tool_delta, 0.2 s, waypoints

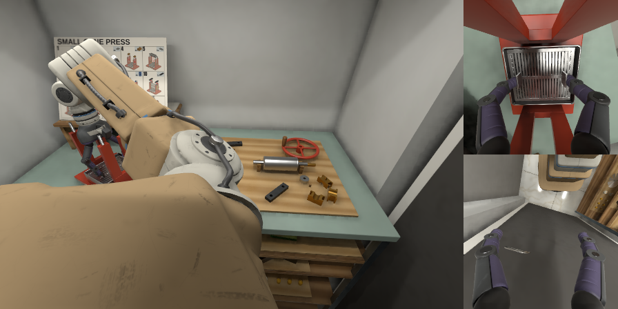R 350 181 -248, 0 100 0, -17 0 99, 126, tips 0 -74 146, 0 74 147. L -395 418 521, 13 99 -7, -49 0 -87, 77, tips 0 49 146, 0 -45 146. Base. Head 80 36. Camera 479, 0 59 81, 100 0 0

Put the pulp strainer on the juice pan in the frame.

R500500500500500500500 L501499501500500500501t500502500i500498500 B500500500
